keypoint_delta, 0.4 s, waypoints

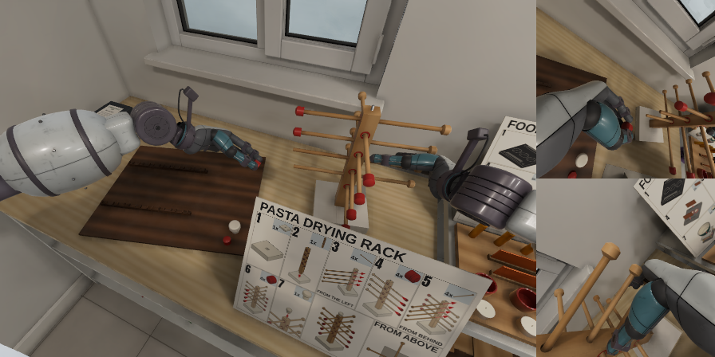R 312 459 482, -64 38 67, 76 45 47, 119, tips 22 -13 152, 30 124 155, 6 130 154. L -41 478 491, 82 45 -35, -8 -52 -85, 12, tips 21 -41 153, 34 -74 155, 8 -73 154. Base. Head 17 48. Camera 686, 0 74 67, 100 0 0

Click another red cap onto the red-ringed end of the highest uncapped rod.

R500500500t500500500i500504498m500499501 L525530525535415534535409509t501489497i499506498m500503499 B500500500
